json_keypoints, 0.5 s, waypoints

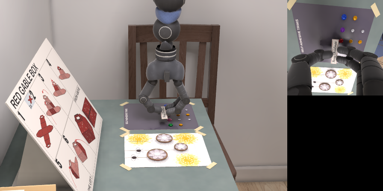R 496 -590 829, 0 0 -100, -76 64 0, 9, tips 0 -18 159, 15 14 160, -15 14 160. Base. Camera 1353 211 1426, -63 -66 -42, -72 69 1
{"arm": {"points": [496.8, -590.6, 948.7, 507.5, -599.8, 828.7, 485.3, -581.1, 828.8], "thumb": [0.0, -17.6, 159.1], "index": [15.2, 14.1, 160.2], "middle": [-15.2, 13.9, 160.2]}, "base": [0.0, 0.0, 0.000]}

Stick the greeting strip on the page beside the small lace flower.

{"arm": {"points": [526.3, -470.4, 952.8, 533.4, -476.4, 832.7, 518.1, -463.5, 832.8], "thumb": [0.0, -13.5, 157.1], "index": [15.2, 11.8, 159.3], "middle": [-15.2, 12.1, 159.0]}}
